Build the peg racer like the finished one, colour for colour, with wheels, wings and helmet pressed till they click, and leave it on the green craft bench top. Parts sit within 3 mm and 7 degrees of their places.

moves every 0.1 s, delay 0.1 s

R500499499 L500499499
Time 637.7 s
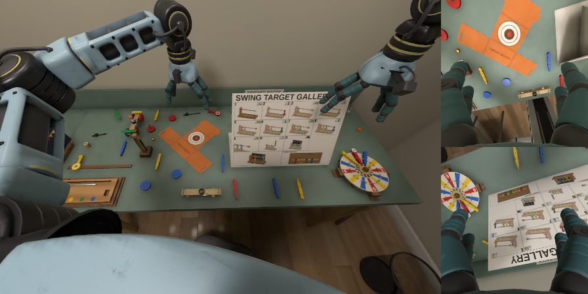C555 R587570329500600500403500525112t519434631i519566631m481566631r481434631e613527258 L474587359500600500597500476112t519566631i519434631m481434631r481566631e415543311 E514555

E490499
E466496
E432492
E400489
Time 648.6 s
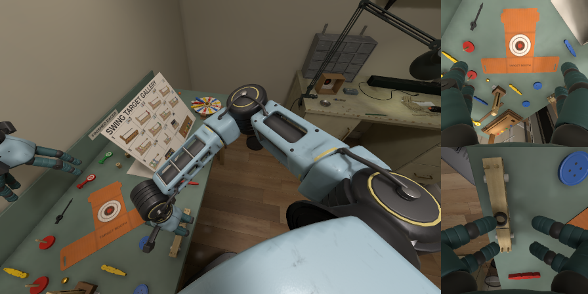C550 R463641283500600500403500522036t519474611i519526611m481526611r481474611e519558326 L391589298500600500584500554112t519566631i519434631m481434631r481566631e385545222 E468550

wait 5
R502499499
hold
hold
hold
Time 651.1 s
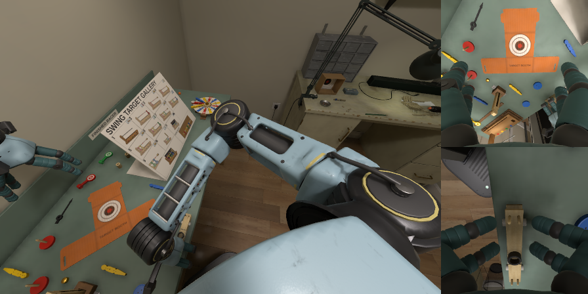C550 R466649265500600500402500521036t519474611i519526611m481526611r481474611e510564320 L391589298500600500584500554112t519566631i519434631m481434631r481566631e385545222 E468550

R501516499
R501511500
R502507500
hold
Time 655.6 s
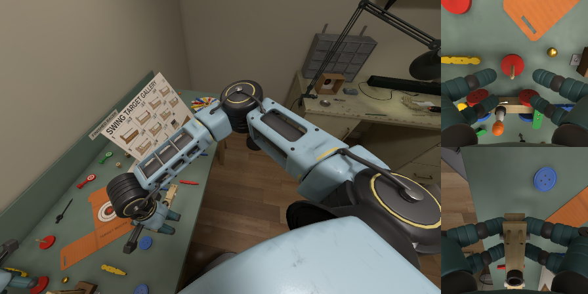C550 R455632282500600500402500521013t519486608i519515608m481517608r481484608e515555324 L371640245500600500598500481037t519527611i519473611m481473611r481527611e387556176 E468550

L502499500
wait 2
L501508500
L500518501
L499528501
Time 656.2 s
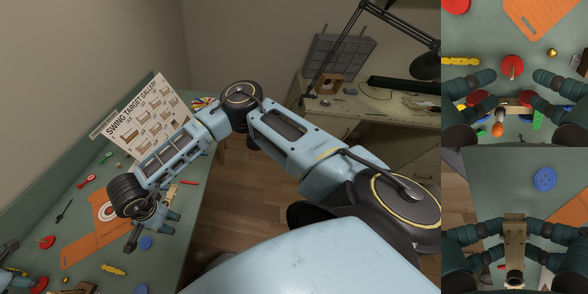C550 R455632282500600500402500521013t519486608i519515608m481517608r481484608e515555325 L371641245500600500598500481037t519527611i519473611m481473611r481527611e387556176 E468550

L498533501500500500500
L499532500
L501527500500500500500
L502520499
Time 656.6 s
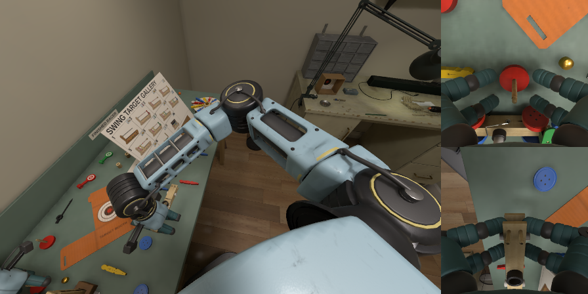C550 R455632282500600500402500521013t519486608i519515608m481517608r481484608e515555324 L370652245500600500598500481037t519527611i519473611m481473611r481527611e386559180 E468550

L502513500
L501508499
hold
hold
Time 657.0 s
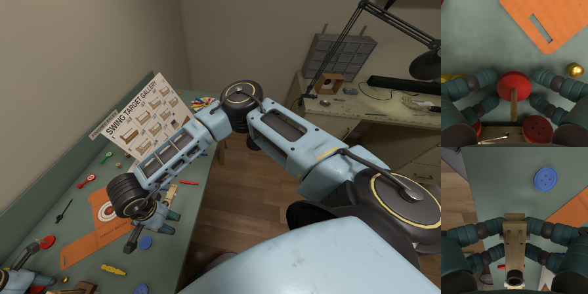C550 R455632282500600500402500521013t519486608i519515608m481517608r481484608e515555325 L370655246500600500598500481037t519527611i519473611m481473611r481527611e384560182 E468550

hold
Rt500502499 Lt500497498i500503498m500503498r500497498
Rt500501500i500496498m500493496r500506496
Ri500497498m500494496 Lt500496499i500504499m500504499r500496499
Ri500498499m500495497r500505497 Lt500495500i500505500m500505500r500495500
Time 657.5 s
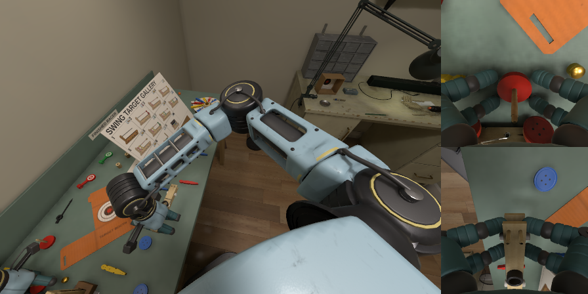C550 R455632282500600500402500521013t519486608i519515608m481517608r481484608e515555325 L370656246500600500598500481033t519525609i519475609m481475609r481525609e385560182 E468550

Rt500501500 L502502499t500495500i500505500m500505500r500495500
Lt500495500i500505500m500505500r500495500
Ri500499499r500505497 Lt500495501i500504501m500504501r500495501
Lt500500501i500500501m500500501r500500501
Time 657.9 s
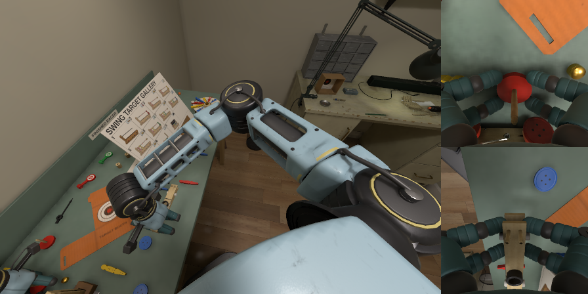C550 R455632282500600500402500521013t519485609i519515608m481517608r481483608e515555324 L370656246500600500598500481023t519519609i519480608m481480608r481520609e385560182 E468550

Rm500496497 Lt500500499i500502499m500502499r500498499
Lt500499498i500504497m500504497r500497497
R500499502500502500500r500504497 L501501499i500503498r500497498
R500498514500508500500 L502496499m500503499
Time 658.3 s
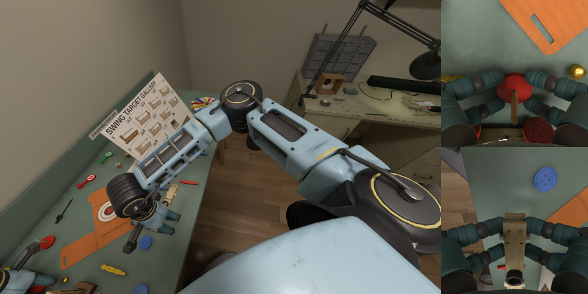C550 R455632282500600500402500521014t519485609i519515608m481517608r481483608e515555324 L370656246500600500598500481020t519518608i519482608m481481608r481519608e385560182 E468550

R500497529500517500500 L502490500
R500495546500527500500 L502482501500502500500
R500494558500534500500 L504475504500505500500
R500493566501538500500 L511467514500511500500
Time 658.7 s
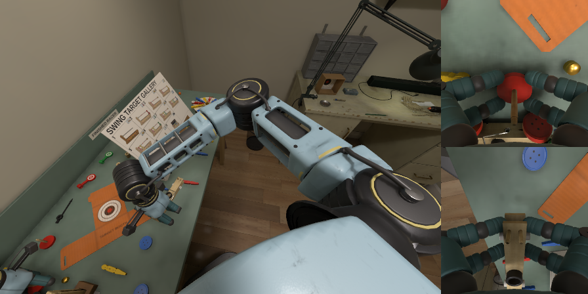C550 R455631292500600500408500540014t519485609i519515608m481517608r481483608e519554326 L370653246500600500598500480020t519518608i519482608m481481608r481519608e385560181 E468550

R500492569501540500500 L519463526500515500500
R499492570501540500500 L528462538500519500500e493496522
R499492570501541500500 L536464545500522500500
R499493570501541500500 L543468548500523500500
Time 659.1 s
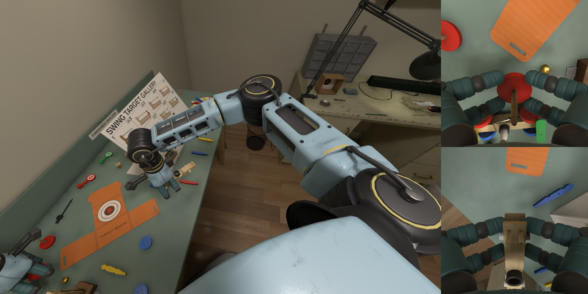C550 R454629315500600499435501576014t519485609i519515608m481517608r481483608e526553330 L376641255500600500593500464020t519518608i519482608m481481608r481519608e385558182 E468550

R499493568501540500500 L550473547500523500500
R499493561501535500500 L557478543500523500500
R500494550501529501500 L561483539500524500500
R500495533501519501500 L566489533500524500500
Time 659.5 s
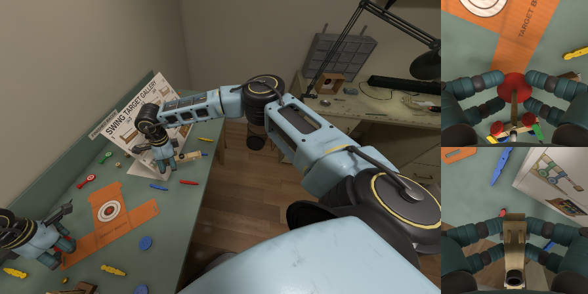C550 R453626336501600499474501596014t519485609i519515608m481517608r481483608e527554330 L392633270500600500580500441020t519518608i519482608m481481608r481519608e382558194 E468550

L569494529500523500500
R501499505501504500500 L571498525500523499500e506505552
L572501522500523499500
L573504517501524499500
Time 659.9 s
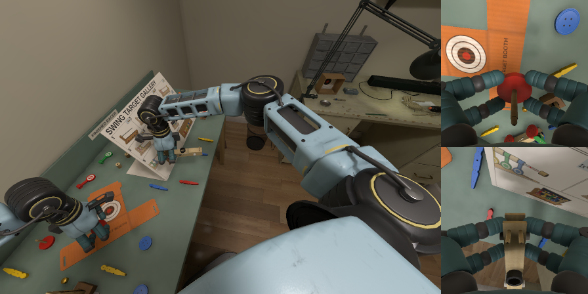C550 R453626342500600500486500599014t519485609i519515608m481517608r481483608e527554329 L414631280500600499562500421020t519518608i519482608m481481608r481519608e382560210 E468550

L574507512501524499500
R501499499 L574511506501523499500
L573514501500523499500
L572518495500523500500
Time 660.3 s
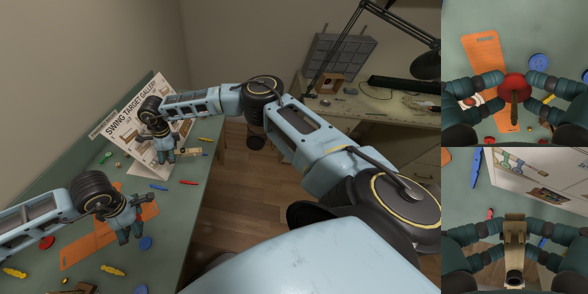C550 R453626342500600500486500599014t519485609i519515608m481517608r481483608e527554329 L438633284500600500539500408020t519518608i519482608m481481608r481519608e387563227 E468550

L569520490500523500500
L562520488501520499500
L551517489501517499500
L533511492501511499500
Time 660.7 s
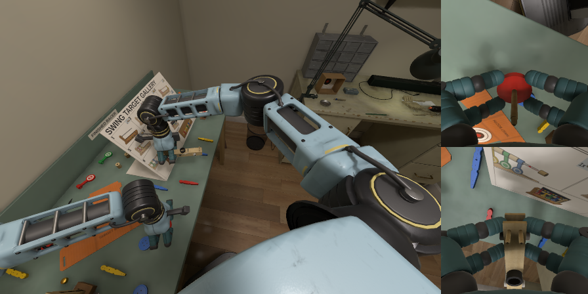C550 R452626342500600500486500599014t519485609i519515608m481517608r481483608e526554329 L460640281499600500515500401020t519518608i519482608m481481608r481519608e396568241 E468550

L517505495
hold
hold
hold
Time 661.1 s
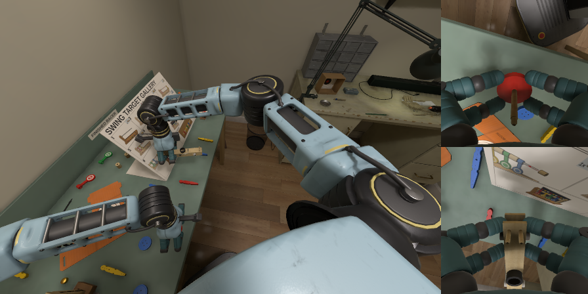C550 R452626342500600500486500599014t519485609i519515608m481517608r481483608e526554329 L466642280500600500508500400020t519518608i519482608m481481608r481519608e400571245 E468550

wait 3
Ri500499500m500496498r500505497 L500501499t500499500m500503498
hold
hold
Li500502500
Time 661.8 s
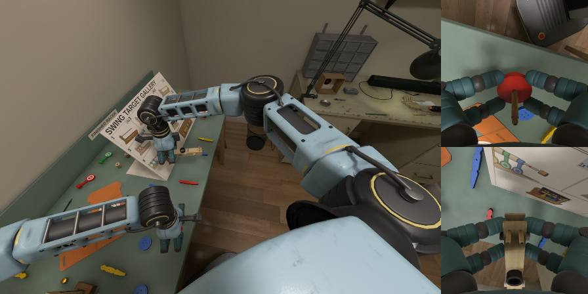C550 R452626342500600500486500599014t519486609i519516609m481517608r481483608e526554329 L466642280500600500508500400021t519518608i519482608m481482608r481519608e400571245 E468550

hold
hold
L500507499i500502499
L499515499
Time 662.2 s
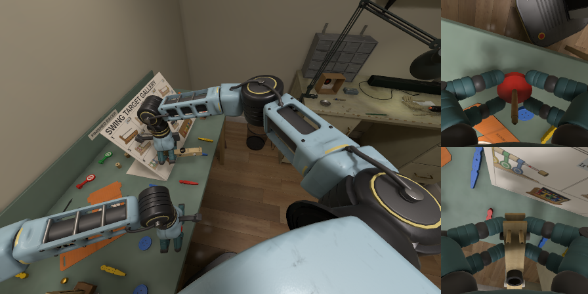C550 R452626342500600500486500599014t519486609i519516609m481517608r481483608e526554329 L466642280500600500508500400021t519519608i519482609m481482608r481519608e400571245 E468550

L499523500499501500500
L499526500
L500524500
L500520499
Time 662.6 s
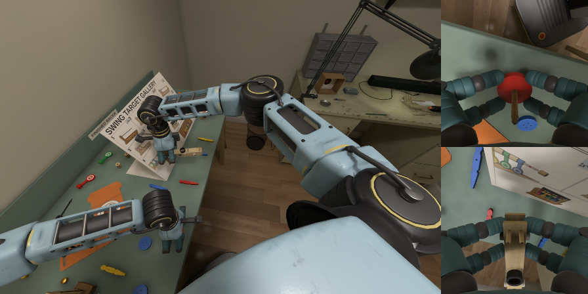C550 R452626342500600500486500599014t519486609i519516609m481517608r481483608e526554329 L466650280500600499507499400021t519519608i519482608m481482608r481519608e401574245 E468550

L500514499
L500511499
hold
hold
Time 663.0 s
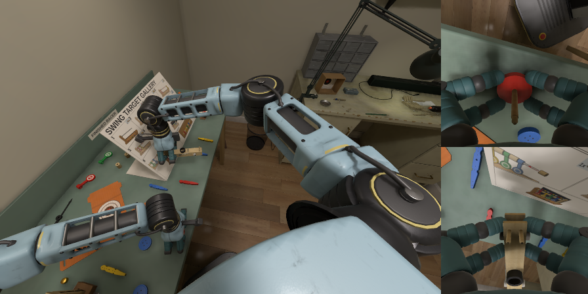C550 R452626342500600500486500599014t519486609i519516609m481517608r481483608e526554329 L466655280500600499507499400021t519519608i519482608m481482608r481519608e402576245 E468550

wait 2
Lm500502499r500498499
Lt500499500i500501500m500501500r500499500
Lt500501500i500499500m500499500r500501500
Lt500503500i500497500m500497500r500503500
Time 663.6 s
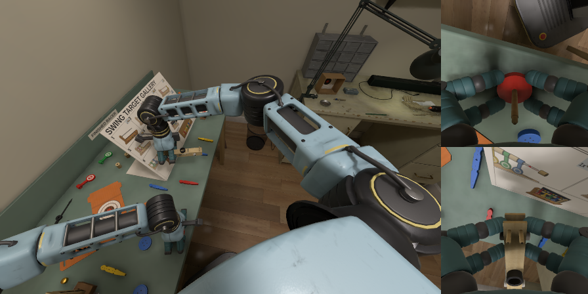C550 R452626342500600500486500599014t519486609i519516609m481517608r481483608e526554329 L466655280500600499507499400021t519519609i519482609m481481608r481519608e402577245 E468550

Lt500505500i500495500m500495500r500505500
Lt500508503i500492503m500492503r500508503
Lm500494503r500506503
Lt500503502i500496502
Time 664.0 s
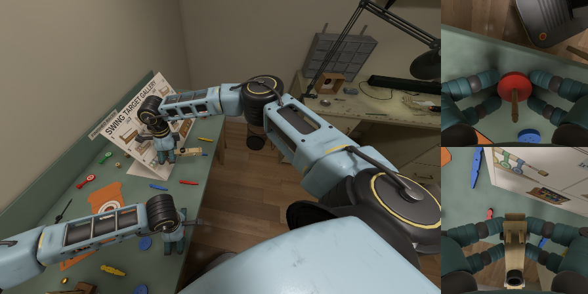C550 R452626342500600500486500599014t519486609i519516609m481517608r481483608e526554329 L465655280500600499507499400033t519525610i519476610m481475610r481525610e402577245 E468550

Lr500501501
Lt500501500i500498501
Li500498501
hold
L501499499m500498501
L501493499i500497501
L500484499500499500500
Rt500501499i500498499m500496499r500504498 L499468499500496500500i500499500
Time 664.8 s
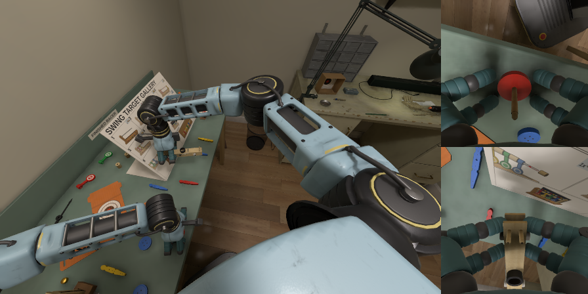C550 R452626342500600500486500599014t519486609i519516609m481517608r481483608e526554329 L466654280500600500507500400038t519527611i519473612m481473611r481527611e402576245 E468550

L495456499500492500500i500500499m500500499
L476452497500480500500m500501500
L453455495500468500500
L432465493500459500500
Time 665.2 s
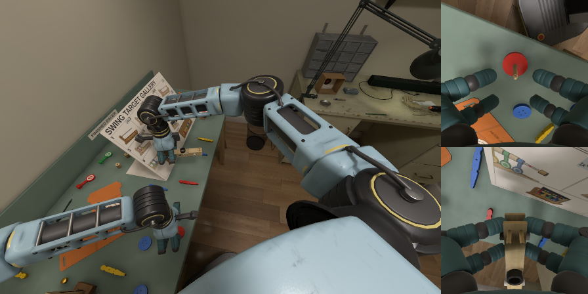C550 R452626342500600500486500599014t519486608i519516609m481517609r481483608e526554329 L461641280500600500520500402037t519527611i519473611m481473611r481527611e398571243 E468550

L419474492499454501500
L414482492499453501500i500500501
L412487492499452501500m500499500
L411492492500452501500
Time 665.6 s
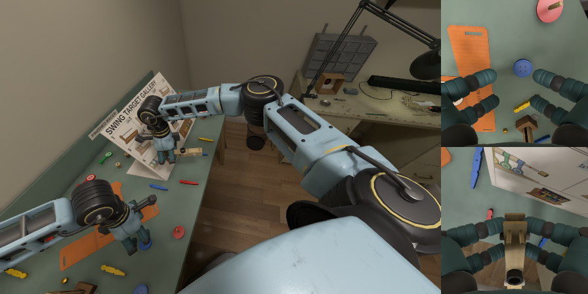C550 R453626342500600500486500599014t519486608i519516609m481517609r481483608e527554330 L436632278501600500565499424037t519527611i519473611m481474611r481527611e387564225 E468550

L410496491500452501500
L410499491500452501500
L410501491500453501500
L410505491499453501500
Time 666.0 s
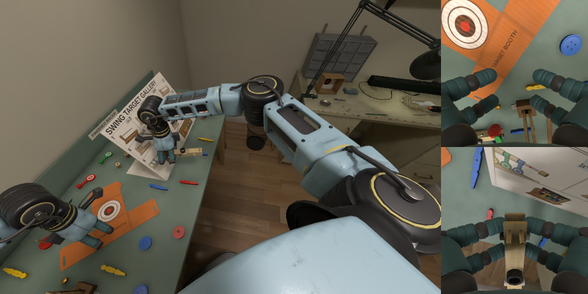C550 R453626342500600500486500599014t519486608i519516609m481517609r481483608e527554330 L407631276501600500595499468037t519527611i519473612m481473611r481527611e382561206 E468550

L411509492499452501500
L412514492500452501500e500499493
L415517492500453502500
L423518492500458502500
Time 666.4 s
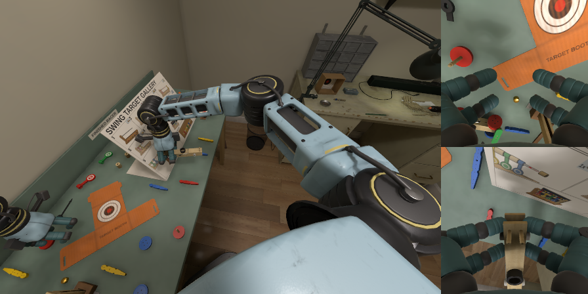C550 R453626342500600500486500599014t519486608i519516609m481517609r481483608e527554330 L378634273502600500598498521037t519527611i519473612m481473611r481527611e382560199 E468550

L437517493500465502500
Rm500495497 L459512495500477502500
L479506497
hold
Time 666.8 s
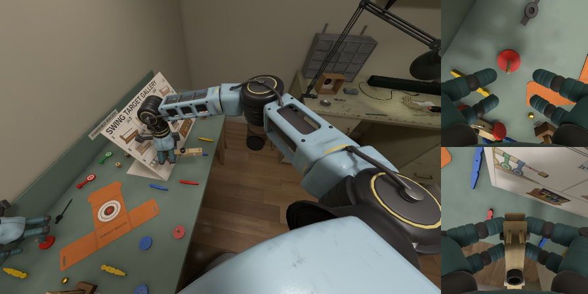C550 R453626342500600500486500599014t519486608i519516609m481517609r481483608e527554330 L359639271501600500584499554037t519527611i519473612m481473611r481527611e382561201 E468550

hold
hold
L501500499
L500505500
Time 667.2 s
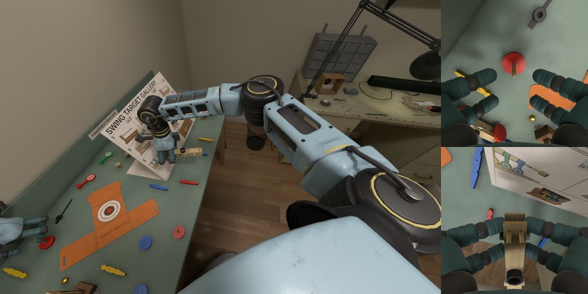C550 R453626342500600500486500599014t519486608i519516609m481517609r481483608e527554330 L358639271500600500583500556037t519527611i519473612m481473611r481527611e382562202 E468550

L500513501
L499523502
L499530502
L499532501
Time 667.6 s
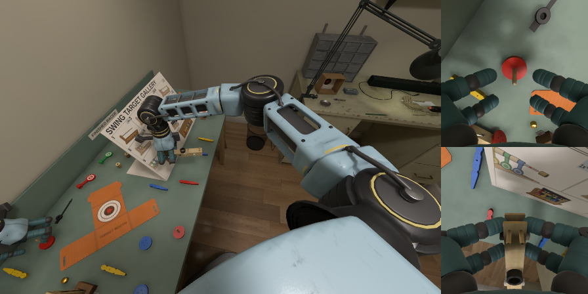C550 R453626342500600500486500599014t519486608i519516609m481517609r481483608e527554330 L357644272500600500583500556037t519527611i519473612m481473611r481527611e382563203 E468550

L500530500
L501524500
L501517500
L502510500
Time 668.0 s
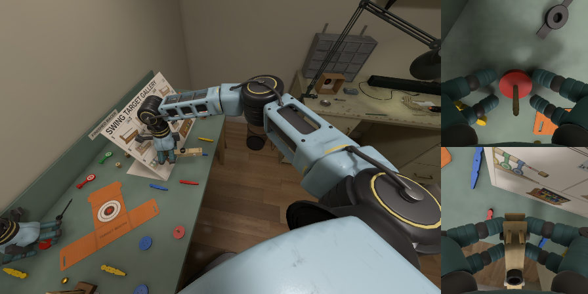C550 R453626342500600500486500599014t519486608i519516609m481517609r481483608e527554329 L357654272500600500583500556037t519527611i519473612m481473611r481527611e383567207 E468550

Li500499500
hold
L501505499
Lt500501501
Lr500501501
Lt500497499i500503499m500503499r500497499
Lm500503498
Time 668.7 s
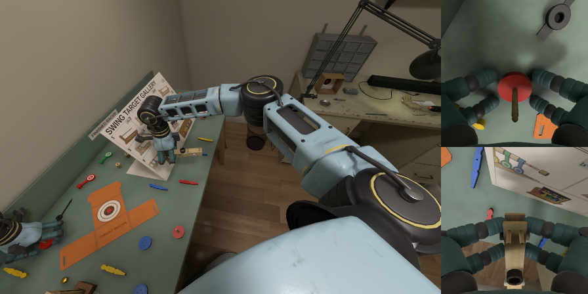C550 R452626343500600500486500599014t519486608i519516609m481517609r481483608e526554330 L356655272500600500583500556036t519526611i519474611m481474611r481526611e383568208 E468550

Lt500496499i500504499m500504499r500496499
Lt500496499i500504499m500504499r500496499
Lt500495500i500505500m500505500r500495500
Lt500495500i500505500m500505500r500495500
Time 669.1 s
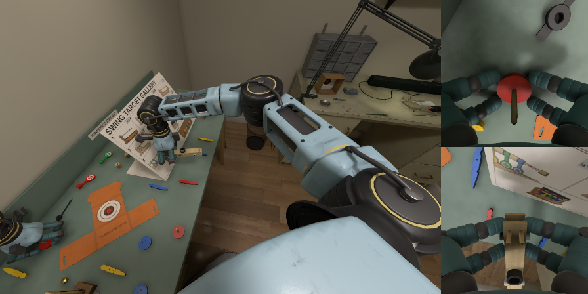C550 R452626342500600500486500599014t519486608i519516609m481517609r481483608e526554330 L356655272500600500583500556028t519522609i519478609m481478609r481522609e383568208 E468550

Lt500495500i500505500m500505500r500495500
Lt500500501i500504501m500499501r500498501
Lt500500499i500501500m500501500r500499500
Lt500498499i500503498m500504498r500497498
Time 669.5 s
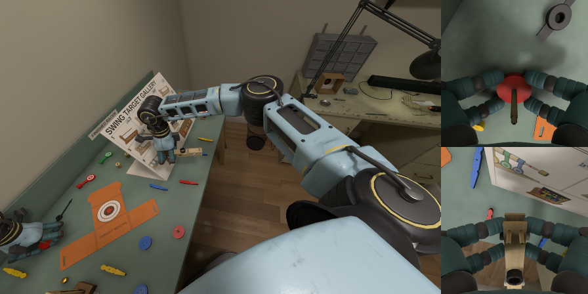C550 R452626342500600500486500599014t519486608i519516609m481517609r481483608e526554330 L356655272500600500583500556021t519518609i519481609m481480609r481519609e383568208 E468550

L501502499
Rt500500501i500498498m500495496r500504498 L501497499
L502490499
L504481500500504500500
L510473502500511500500
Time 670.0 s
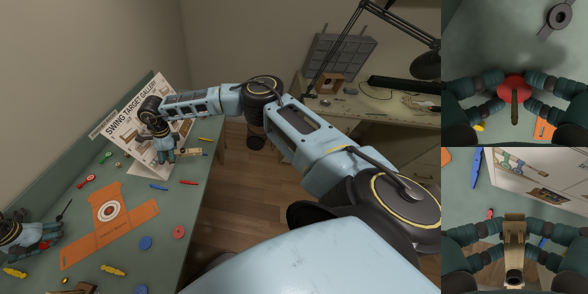C550 R453626342500600500486500599014t519485609i519515608m481517608r481483609e527554329 L357655272500600500583500556020t519518608i519482608m481481608r481519608e384568207 E468550

L527474507500520500500
L546479512500529500500
Rt500501499i500499500m500496498 L562487517500535500500
L572492520500539500500e500496512
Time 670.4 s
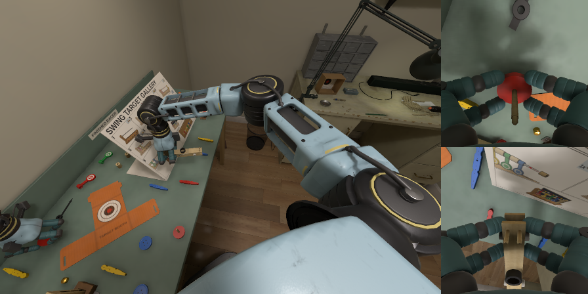C550 R453625342500600500486500599014t519485609i519515608m481516608r481483609e527554330 L363647274500600500592500540020t519518609i519482608m481481608r481519608e383565205 E468550

L576495521500541499500e501498519
L578495522500541499500e503502525
L578496521500541499500e505505530
L578496522500541499500
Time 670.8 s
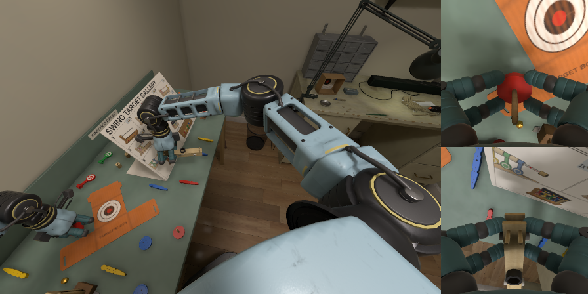C550 R453626342500600500486500599014t519485609i519515608m481517608r481483609e527554329 L387645281499600500600501496020t519518609i519482608m481481608r481519608e383564209 E468550

L578497521500541499500
L577497521500541500500
L577496521500542500500
L577496522500542500500
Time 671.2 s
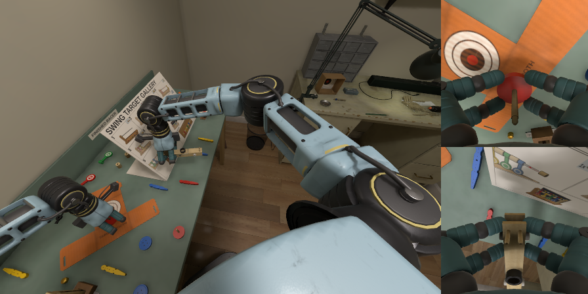C550 R453626342500600500486500599014t519485609i519515608m481517608r481483609e527554329 L412644289500600500587500451020t519518609i519482608m481481608r481519608e385566220 E468550

L577496522500541499500
L577496522500541499500
L577496521500541499500
L575496520500540499500
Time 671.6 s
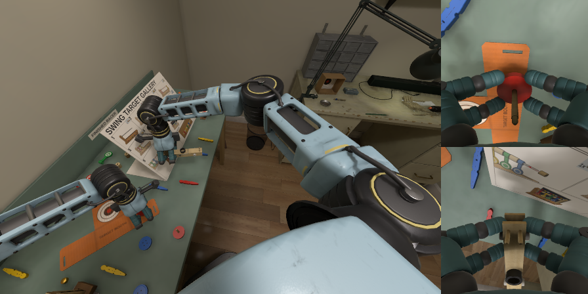C550 R453626342500600500486500599014t519485609i519515608m481517608r481483609e526554329 L437643296500600500555500417020t519518609i519482608m481481608r481519608e393568237 E468550

L568497518500536500500
L557497515501530499500
L538498510501520499500
hold
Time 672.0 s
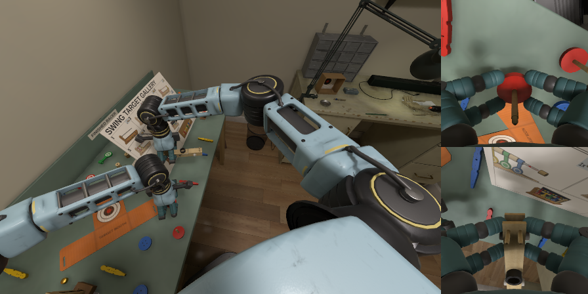C550 R452626342500600500486500599014t519485609i519515608m481517608r481483609e526554329 L459642303499600499516499401020t519518609i519482608m481481608r481519608e406570251 E468550

hold
L501499499
hold
hold
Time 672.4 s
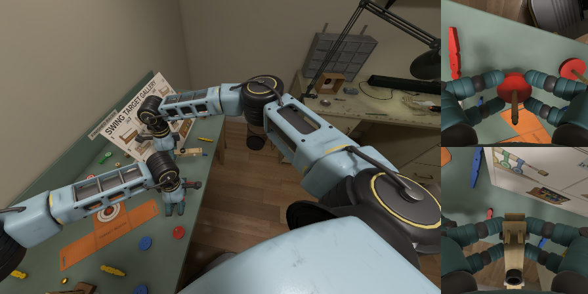C550 R452626342500600500486500599014t519485609i519515608m481517608r481483609e526554329 L464642304500600500507500400020t519518609i519482608m481481608r481519608e409570254 E468550

L500507499
L500515500
L499523500
L499526500
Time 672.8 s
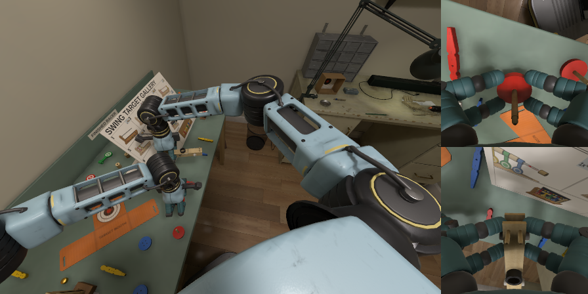C550 R452626342500600500486500599014t519485609i519515608m481517608r481483609e526554329 L464644304500600500507500400020t519518609i519482608m481481608r481519608e409571254 E468550

Rt500502498i500499500m500496498r500505497 L500525499
L500520499
L500515499
L500510499
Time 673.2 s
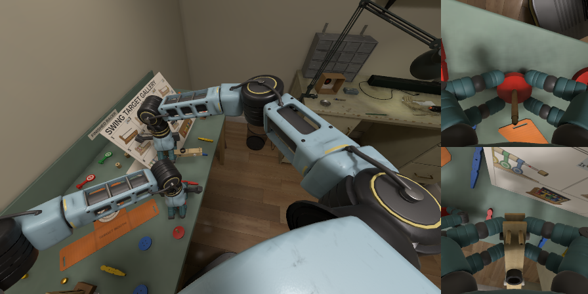C550 R452626342500600500486500599014t519485608i519516608m481517608r481483609e526554329 L464652304500600500507500400020t519518609i519482608m481481608r481519608e411574254 E468550

L500506499
hold
hold
hold
